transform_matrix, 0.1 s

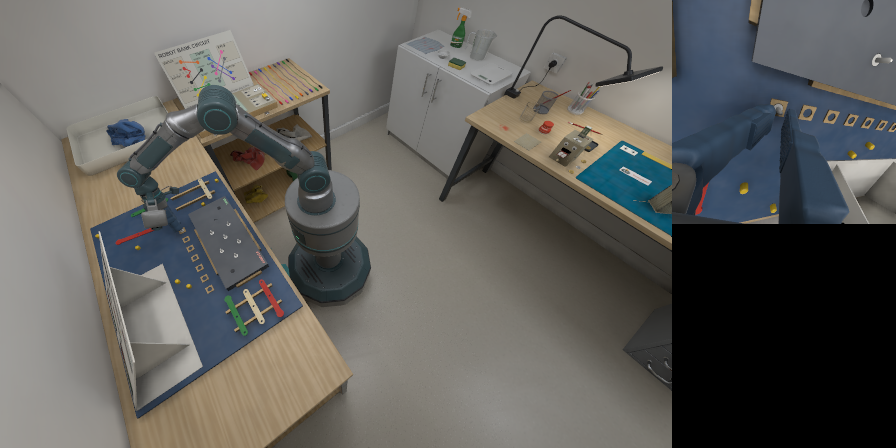R 576 -150 883, 0 30 -95, 0 95 30, 13. Base. Camera 399 710 1778, -31 -47 -83, -82 58 -2
matrix: -1.000 0.002 0.002 0.576 0.002 0.954 0.299 -0.150 -0.002 0.299 -0.954 0.883; gripper: 0.013
base: 0.000 0.000 0.000

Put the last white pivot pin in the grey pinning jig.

matrix: -1.000 0.001 0.003 0.577 0.002 0.954 0.299 -0.146 -0.002 0.299 -0.954 0.871
